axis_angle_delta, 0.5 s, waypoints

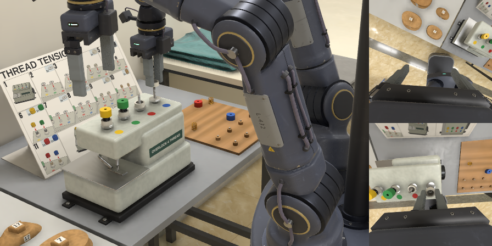R 474 -205 252, 1 0 -100, -33 -94 0, 24. L 424 222 430, 0 0 -100, 0 -100 0, 110. Base. Camera -12 1118 808, 27 -86 -43, -96 -28 -3

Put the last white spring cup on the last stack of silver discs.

right position: 0.0 0.0 -1.2; gripper: 1.4
left position: 0.0 0.0 0.0
